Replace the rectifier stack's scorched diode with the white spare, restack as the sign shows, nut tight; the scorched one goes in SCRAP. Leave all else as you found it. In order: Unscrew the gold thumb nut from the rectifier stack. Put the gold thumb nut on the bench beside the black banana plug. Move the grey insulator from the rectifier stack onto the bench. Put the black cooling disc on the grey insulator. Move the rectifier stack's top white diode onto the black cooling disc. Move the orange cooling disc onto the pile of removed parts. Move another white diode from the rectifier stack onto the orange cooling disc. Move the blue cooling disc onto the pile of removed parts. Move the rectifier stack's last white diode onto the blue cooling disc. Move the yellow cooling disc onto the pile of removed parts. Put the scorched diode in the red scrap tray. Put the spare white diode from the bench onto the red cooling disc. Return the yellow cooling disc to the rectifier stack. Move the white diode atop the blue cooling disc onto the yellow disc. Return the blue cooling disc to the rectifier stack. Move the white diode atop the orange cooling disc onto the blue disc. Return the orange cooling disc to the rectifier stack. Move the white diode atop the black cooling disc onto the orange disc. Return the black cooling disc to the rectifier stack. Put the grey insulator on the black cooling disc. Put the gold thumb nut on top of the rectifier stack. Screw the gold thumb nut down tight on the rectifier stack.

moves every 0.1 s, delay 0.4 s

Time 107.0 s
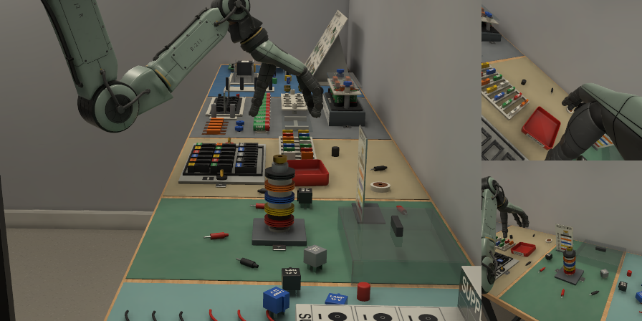C517 R525589642500600500600500509115t519487648i527625649m505626650r484626645e435575593

hold
R500497500
R500490500e500491500
R500482500e500482500
R500476500e501478500
R500475500e502479501
R500477500e501479501
R500484500e498480499
R500493500e496486498
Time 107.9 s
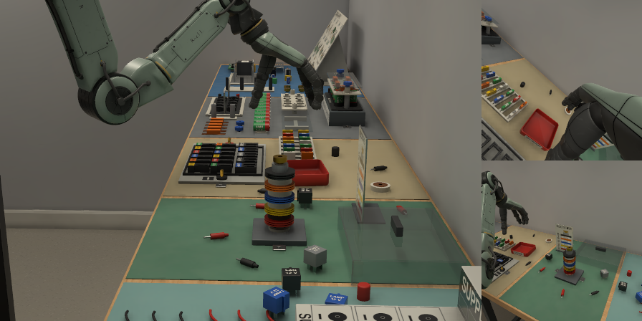C517 R525582643500600500600500509115t519487648i527625649m505626650r484626645e436569593

hold
hold
hold
hold
R498499488t500501500i500499500m500499500r500499500
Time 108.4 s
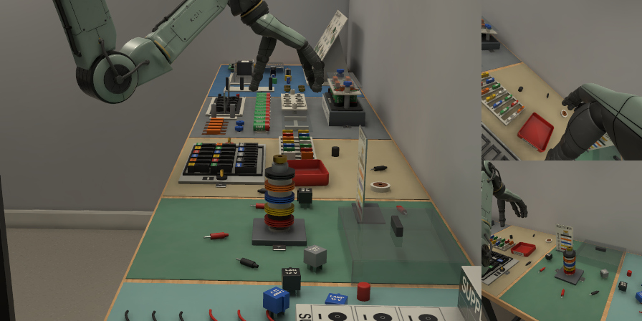C517 R525574643500600500600500509115t519487648i527625649m505626650r484626645e435561593

R496500473500501500500t500504501i500496501m500495500r500496500
R495501459500502500500t500507501i500493501m500492500r500492500
R493502450500503500500t500510501i500491501m500490500r500490500
R493503446500503500500t500511500i500489500m500489500r500489500
R493503447500503500500t500511500i500490500m500489500r500489500
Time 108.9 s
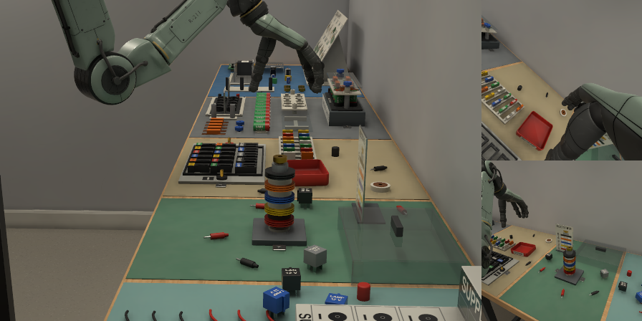C517 R525575637500600500600500508115t520489648i527623650m505624650r484625645e433562590

R493503447499504500500t500511500i500490500m500489500r500489500
R492503446499504500500t500511500i500491500m500489500r500489500
R492503446499505500500t500511500i500490500m500489500r500489500
R493503446499505500500t500511500i500490500m500489500r500489500
R493504446499505500500t500510500i500490500m500489500r500489500
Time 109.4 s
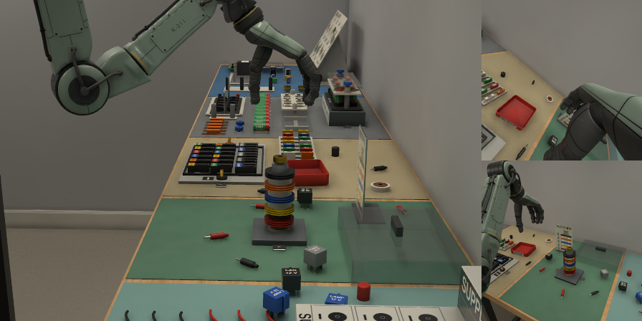C517 R522576608500600501600500503084t520504649i527608650m505608650r484608645e422564580

R493504447499506500500t500510500i500489500m500489500r500489500
R493504447499507500500t500509500i500489500m500494500r500495500
R494503449499507500500t500508500i500494500m500495500r500495500
R495503459499506501500t500502500i500496500m500496500r500496500
R496503471499504501500t500499500m500499500
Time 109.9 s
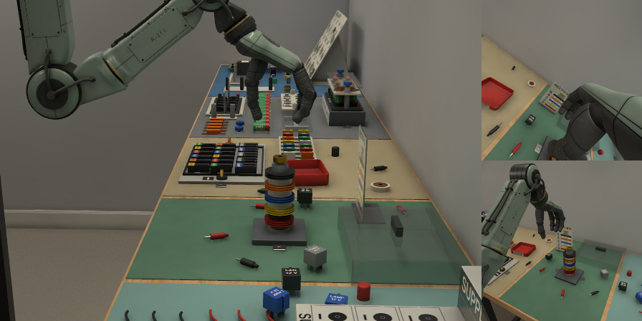C517 R518578578501600501600500493052t520520649i527592650m505591650r484591645e414565577

R498501485499502500500t500507498i500494498m500498499
Rt500501500i500499500m500499500
Rt500504499i500498499
Rt501509498i500495499m500497499
Rt500499500i500501500m500499500
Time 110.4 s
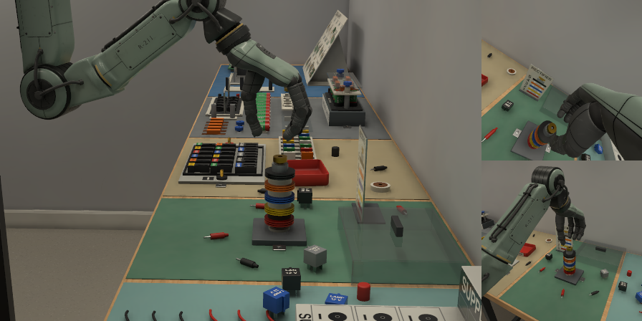C517 R516579559500600500599500485039t520526649i527584650m505586650r484585645e413565577

Rm500501500
Rm500501501
R500500500
R501501500500502500500
R502503500500508500500
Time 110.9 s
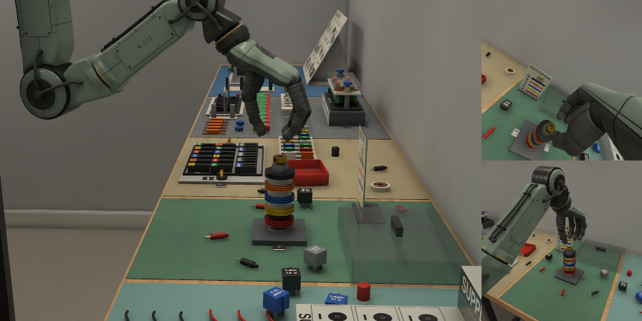C517 R516579559500600500599500484033t520531648i527582650m505583649r484585645e413565577

R503506500500516500500
R503509501500524500500
R504511502500530500500
R504512502500533500500
R504511501500534500500
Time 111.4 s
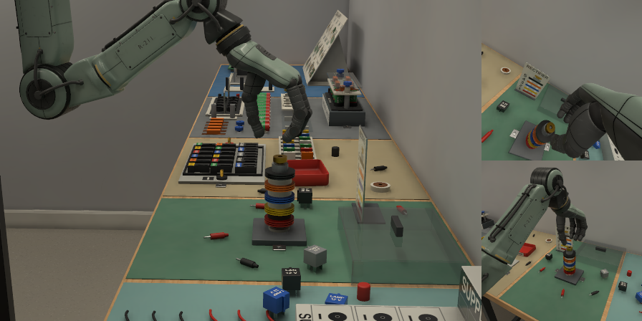C517 R517581559500600500596500472036t519528648i527584650m505584650r484585645e412565577

R504510500500535500500
R504510501500535500500
R503509501500533500500
R502508501500530501500
R501507500500522501500
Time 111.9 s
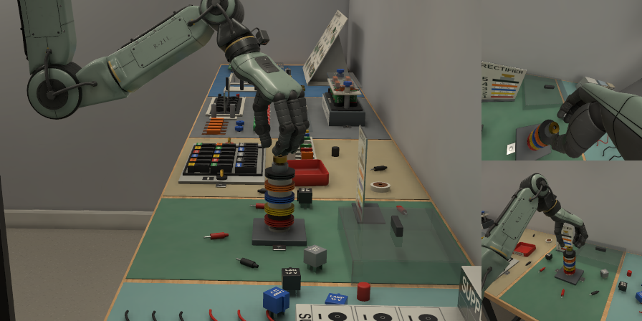C517 R519587560500600500562500421037t519528648i527584650m505584650r484585645e418565577

R500507500500512501500m500499500r500499500
R500505500t500504500i500496500m500496500r500496500
R500502500500501500500t500507500i500493500m500492500r500492500
Rt500510500i500490500m500490500r500490500
Rt500510500i500489500m500490500r500489500
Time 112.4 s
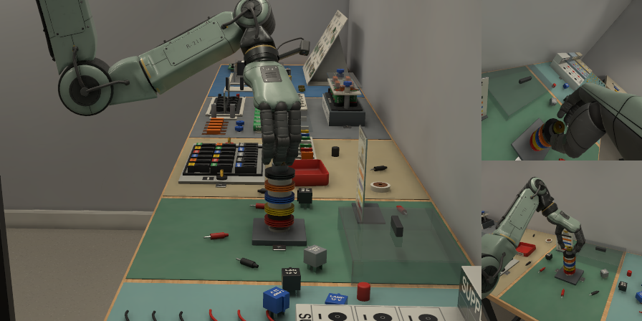C517 R520591560500600500519500402036t519528648i527584650m505584650r484585645e429563579

R500500500t500508500i500495500m500495500r500495500
Rt500499500i500498499m500500499r500495500
Rt501511496i500492497m500497498
Rt503522492i499486495m500494497
Rt503528490i499483494m500492497
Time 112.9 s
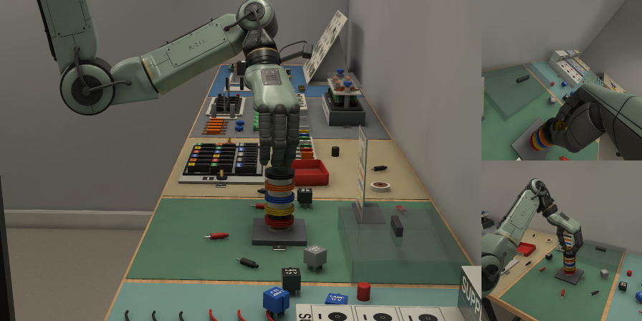C517 R520592560500600500518500402018t519537649i527575651m505573651r484572646e429563579

Ri499483494
Rt504527490i500481494m501491497r500498500
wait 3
R500500500500481500500
R499500500500463500500
R498499500501460499500
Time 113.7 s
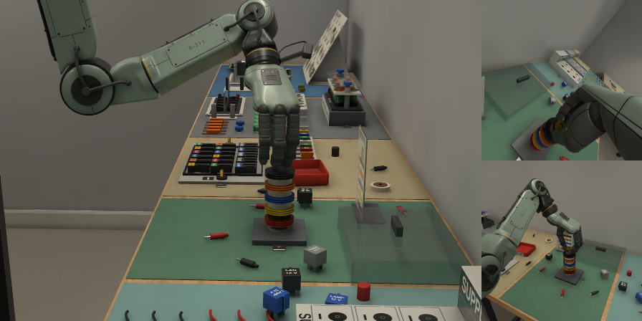C517 R519592560500600500518500402015t519539648i528574650m505573650r484568646e429563579

R499499499501463499500
R500499499500465499500t498525490i498481493m501491496
R501499500500466499500
R501499501501468499500t494525491m501494497
R501499501501469499500
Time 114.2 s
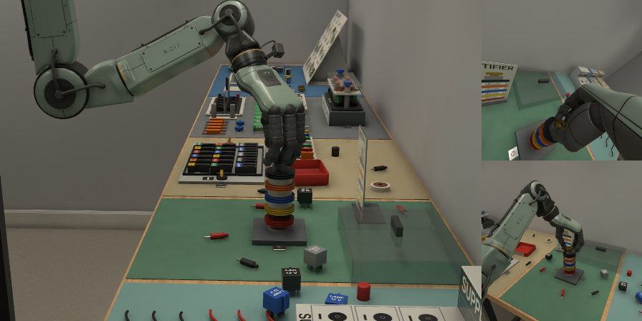C517 R519592560499600500567500426013t525540648i529574650m505571650r484567646e415565577

R501499501500469500500
R501499500500469500500t494525490
R501499500501469500500
R501499500501468500500
R501499500501466500500
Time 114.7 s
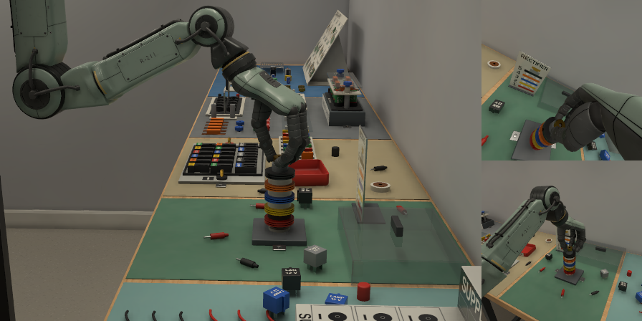C517 R519592559500600499597500478013t524540648i529574650m504571650r484567646e410565578

R501499500500465500500
R501499499500463500500t496525490i498482493m502491496
R501499499501460501500
R502499499501456501500
R502500499500455501500t497522492i498485494m501492496
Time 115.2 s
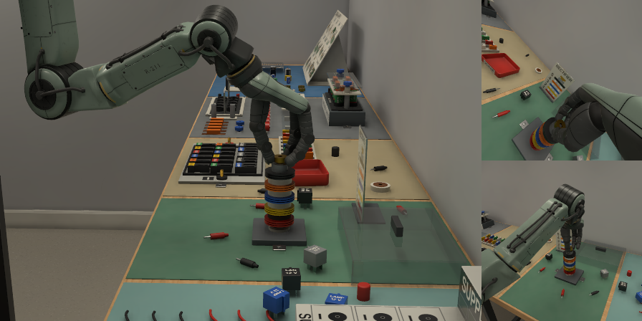C517 R519592560501600499592500538014t522540648i529573650m504572650r484567646e418565575

R502499499500468501500t498510497i499494498m500497498
Rt501500500i500501500m499500500
Rt500499500m500501500r500501500
Rr500502500
Rt499500500i500501500m500502500
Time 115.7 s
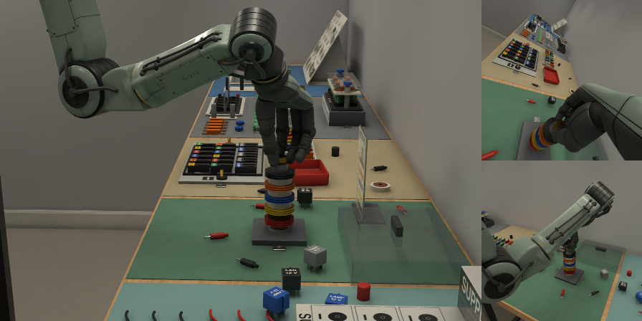C517 R519592559502600500543499590014t521539648i528574650m505572650r484567646e436561565

Rt499499499i500502499m500503500r500503500
R500501500500500501500t499495499i500506499m500508500r500507500
Rt498491500i499508499m500509500r500512500
Rr500512500
Rt498497501i499503501m501504500
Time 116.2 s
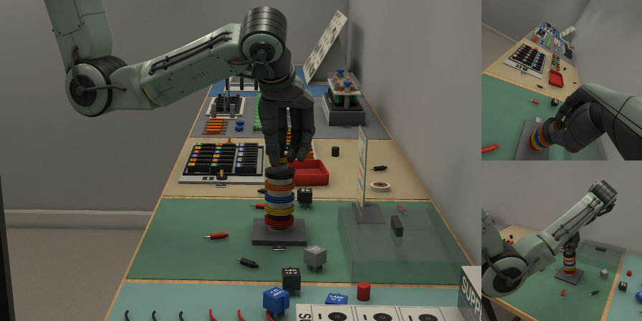C517 R519591559501600500541499591020t522536648i529576650m504574650r484570646e438561565

Ri499500501m501501500
hold
Rt500501500i500499500
hold
hold
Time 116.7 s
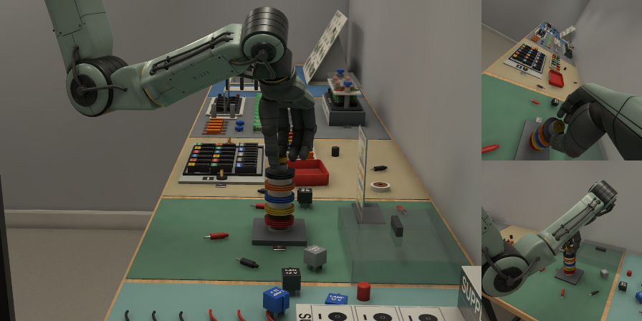C517 R519592559500600500541500591036t519529649i528584650m505583650r484583646e438561565

R512499506500501500500
R523498512500503500500
R522498519500504500500
R512499524500504500500
R494499524500504500500t502506500
R479499518500505499500t504506500
R474500502500505499500t506503500
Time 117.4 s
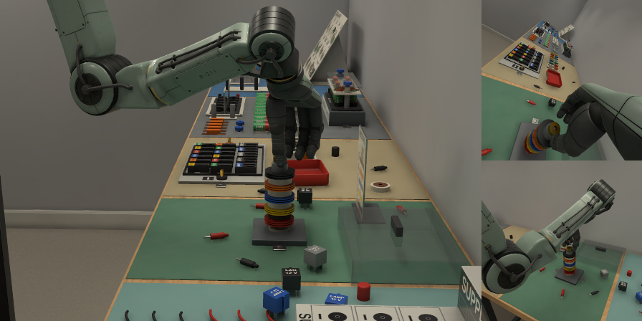C517 R524591562500600500543500590037t519526649i528583650m505583650r484583646e441560565

R478500485500505500500t506499500
R493500476501504500500t502497500
R508501477501504501500t500496500
R519500485500504501500t497496501
R524500495499504500500t493498500
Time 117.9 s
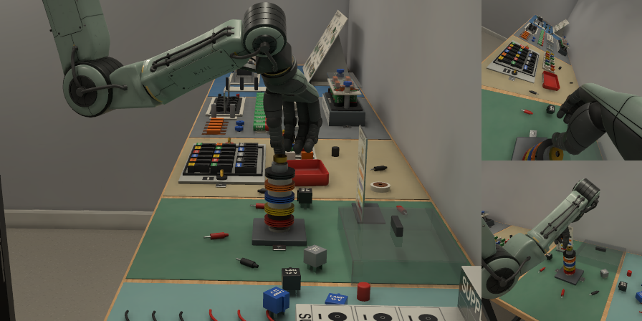C517 R519591569501600499551500586029t521534648i528583650m505583650r484583646e432562569

R523499509499504499500t492503500
R516499521500504499500t495507499
R500499525500504500500t499509499
R484500522500504500500t503508499
R475500507500504500500t506505500
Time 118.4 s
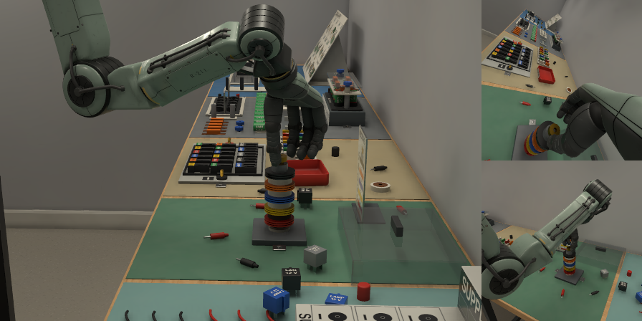C517 R525591561500600500558500582041t520523650i528583650m505583650r484583646e438561566

R475500489500504500500t507500500
R489500478500505500500t504496501
R504500475500505500500t501492501
R517500481500504500500t497491501
R524500491500504500500t492493501
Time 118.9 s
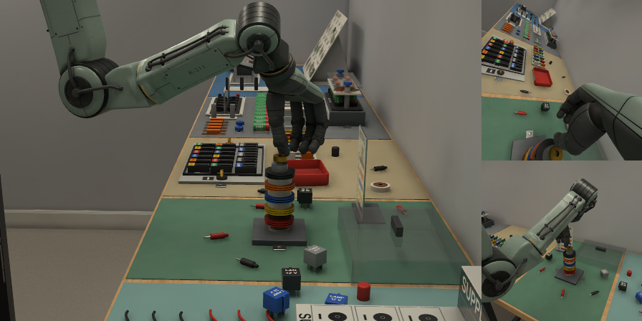C517 R521591569500600500564500577027t519537647i528583650m505583650r484583646e429563570

R525500505500504500500t491501500
R519500518500504500500t494506499
R503499525500504499500t498509499
R487499524500504499500t502509499
R476500510500504500500t506506500
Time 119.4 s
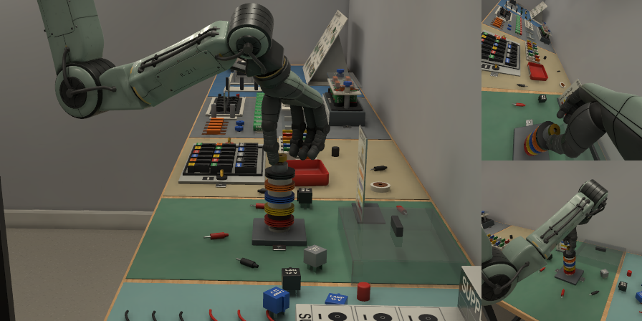C517 R526591560500600500570500571042t521522649i528583650m505583650r484583646e435562568

R474500494500504500500t508500501
R485501481500504500500t506495502
R499501475500504500500t503490502
R513501478500504501500t498489502
R522500486500505500500t492491501
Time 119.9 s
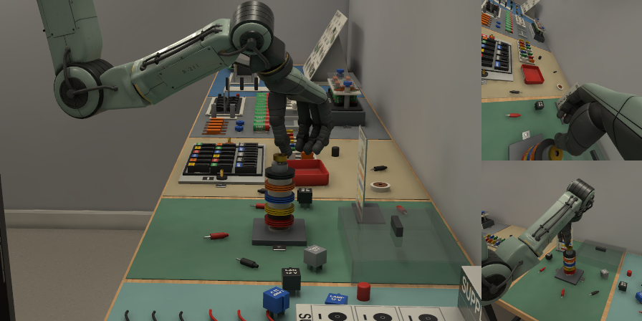C517 R523590569500600500575500566025t517539647i528583650m505583650r484583646e427564572

R526499501500504500500t490499500
R522499515499504500500t493505499
R507500524499504500500t498509499
R491499526500504499500t502510499
R478499514500504499500t507507499
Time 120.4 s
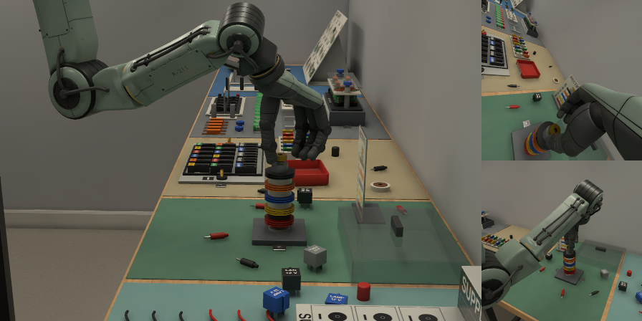C517 R524590560500600500580500560042t524522650i528583650m505583650r484583646e430563570

R472500499500505500500t511501501
R481501484501505500500t507495501
R495501475501504500500t503490502
R510500476500504501500t499490502
R520500483499504501500t493492501
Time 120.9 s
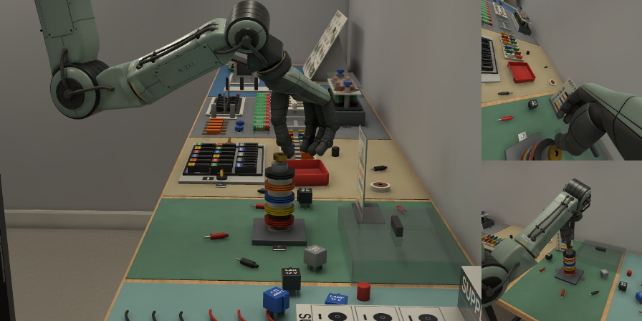C517 R524590568501600499584500554025t517539646i528583650m505583650r484583646e424564573

R525500497500504500500t491500500
R524500511500504499500t493506499
R511499523499504499500t498509499
R495499527499504500500t502510499
R480500517500504500500t506506500
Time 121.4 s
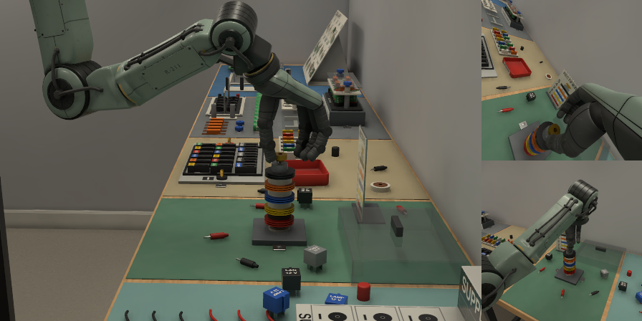C517 R526590558500600500588500547043t522521649i528583650m505583650r484583646e428563571

R473500502501505500500t506500501
R480500486501505500500t504496501
R490500477500504500500t501495501
R493500483t498496501
R493499494
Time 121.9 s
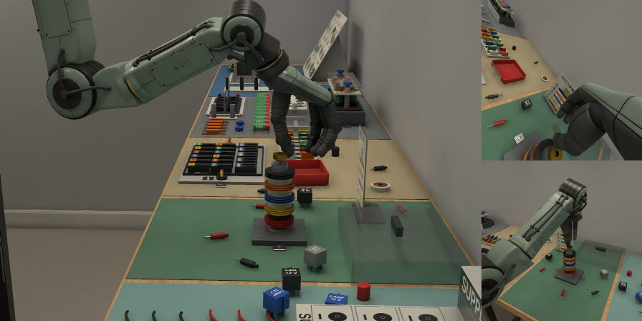C517 R525590567500600500592500540028t519536647i528583650m505583650r484583646e422564574

R494499500t498500500
hold
hold
Rt499500500
hold
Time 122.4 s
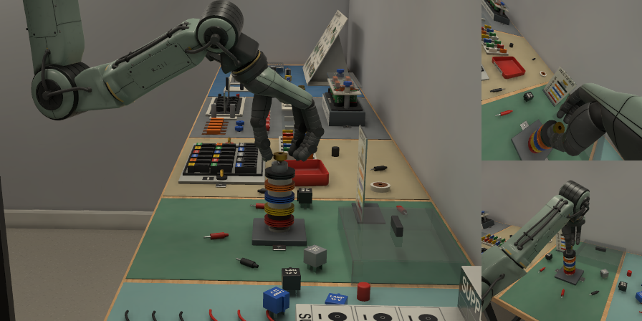C517 R519590560500600500593500535035t521529649i528583650m505583650r484583646e418565575

hold
hold
hold
Rt500503500i500497500m500498500r500498500
Rt500506500i500494500m500495500r500494500
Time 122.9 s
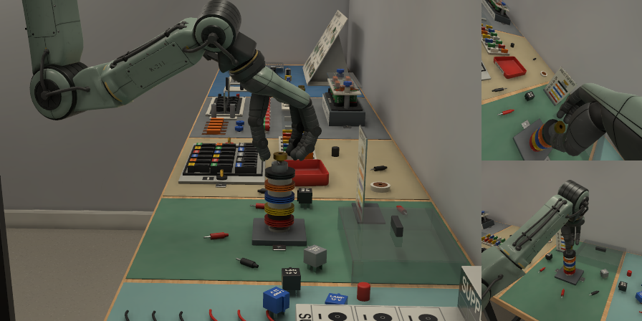C517 R519589560500600500593500536034t520529649i528583650m505583650r484583646e418565575

Rt500509500i500491500m500491500r500491500
Rt500511500i500494500m500489500r500489500
Rt500505500i500493500m500495500r500495500
Rt500502499i500498499m500499499r500495500
R500500500t500507497i499495498m500498498r500497500
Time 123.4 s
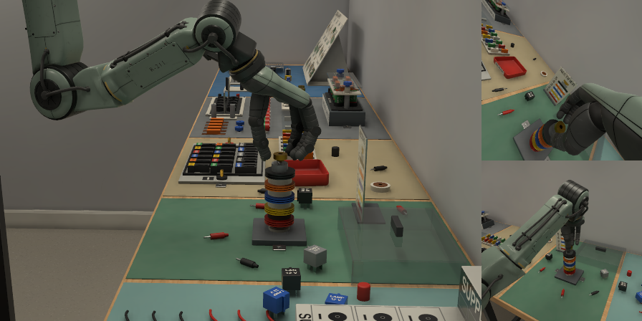C517 R519589560500600500593500536027t520533649i528579650m505580650r484580646e418565575

Rt501513496i499493497m500497498
Rt501512497
Rr500499500
hold
hold
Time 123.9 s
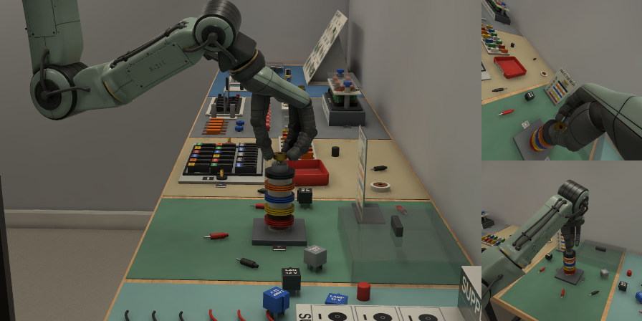C517 R519589560500600500593500536018t519537649i527574650m505574650r484570646e418565575

R500490499500501500500
R499481496500502500500
R496481488500507500500
R492486479500512500500
R489492473500516500500
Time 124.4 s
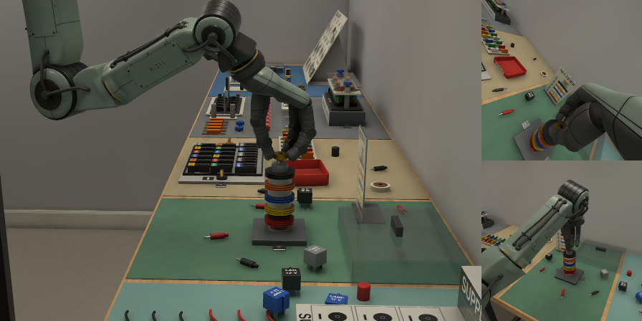C517 R519589560500600500594500535017t520538649i527574650m505575650r484569646e419565575

R488497469500518500500m500496499
R488500469500518500500t500513496i500493498
R488505470500518500500t501514496i500492498m500495498
R490518474499516500500t501515496i500491498
R492533479499513501500t501514496
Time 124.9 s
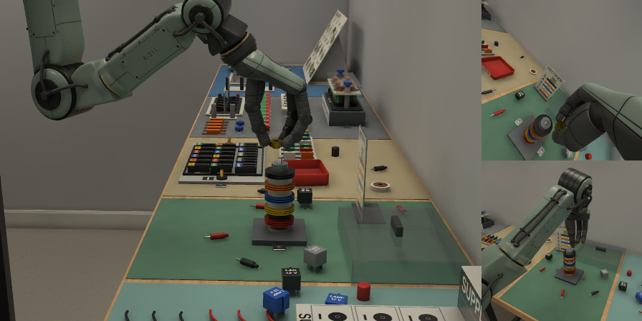C517 R515581550500600500599500516017t520538649i527574650m505575650r484569646e418565574

R495546486499508501500m501494498
R497553491499505500500
R498556495499503500500
R499555498
R500549500
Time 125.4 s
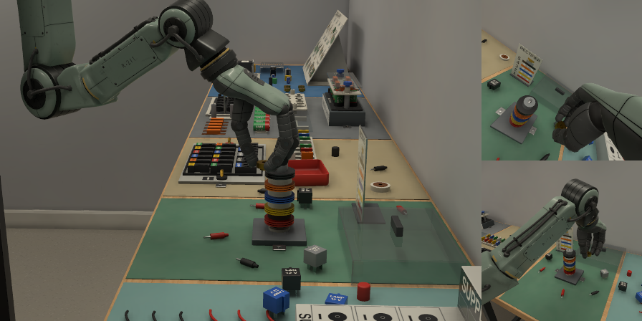C517 R510589537500600501599500488015t520539648i528573650m504575650r484569646e412565577

R500542501500500499500
R499530501
R499518501t500510497i499494498m501495498
R500507501t500503499i500498499m500498499
R500502501t500499500i500501500m500501500
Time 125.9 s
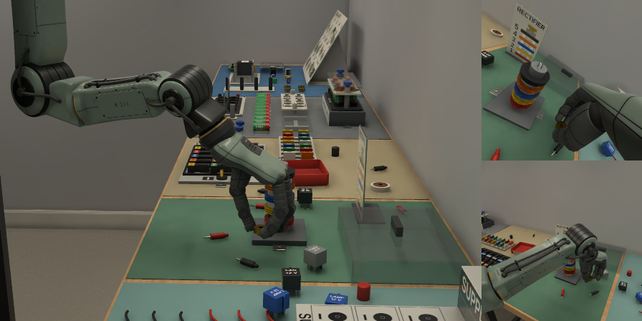C517 R510619533500600500599501483015t520539648i528573650m505575650r484569646e407565581

Rr500501500
Ri500501500m500501500r500502500
Rt500499500i500501500m500501500
Rt500497500i500503500m500503500r500504500
Rt500493500i500508500m500507500r500508500
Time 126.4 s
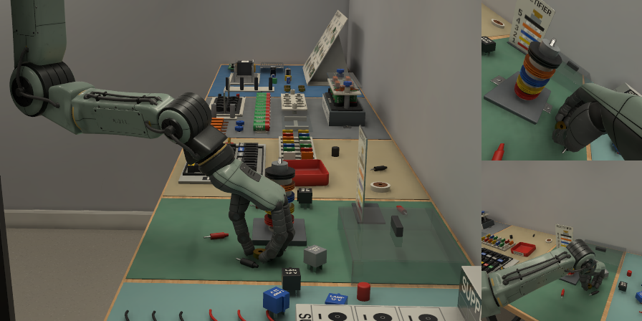C517 R509626534500600500599500483018t519538649i528574650m505576650r484569646e407565581

Rt500492500i499508500m500507499r500512500
Rt500495500m500503499r500510500
Ri499502500
hold
hold
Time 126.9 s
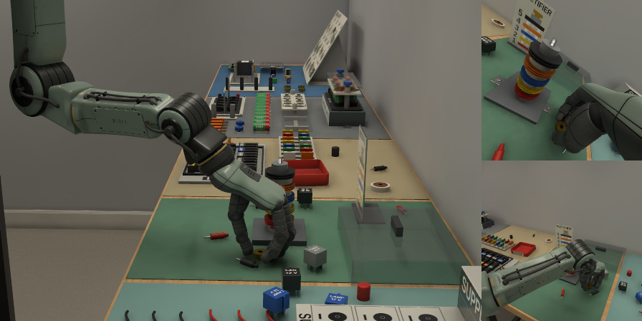C517 R509626534500600500599500483028t519533649i528579650m505581650r484575646e407565581

R500502500
R500503500
R500502500
hold
hold
